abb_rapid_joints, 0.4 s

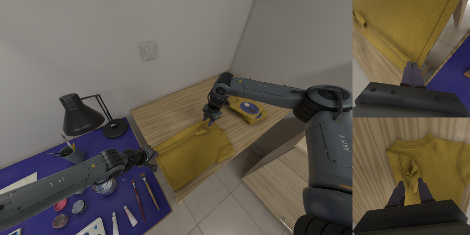R joints 109 60 -117 90 -75 7 27, 517 -430 99, 7 0 -100, -100 -5 -7, 36. L joints 101 14 -128 96 -18 -1 -172, 517 -72 32, 21 -55 -81, -19 79 -58, 3. Torso joints 322. Base. Head -30 50. Camera 227 -39 671, 56 -32 -77, -50 -87 0
T_ROB_R: MoveAbsJ [108.6,59.6,-117.3,90.3,-75.2,7.4,27.1], vmax, fine, tool0;
T_ROB_R: g_MoveTo 35.9;
T_ROB_L: MoveAbsJ [100.7,13.7,-128.3,96.0,-18.4,-1.3,-172.1], vmax, fine, tool0;
T_ROB_L: g_MoveTo 3.0;
Set_torso [321.8];
Set_base [0.0,0.0,0.0];
Set_head [-30.0,49.9];

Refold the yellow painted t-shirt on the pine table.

T_ROB_R: MoveAbsJ [107.3,58.3,-117.5,88.6,-74.6,7.6,26.6], vmax, fine, tool0;
T_ROB_R: g_MoveTo 29.9;
T_ROB_L: MoveAbsJ [100.7,13.8,-128.3,96.1,-18.4,-1.3,-172.2], vmax, fine, tool0;
T_ROB_L: g_MoveTo 3.5;
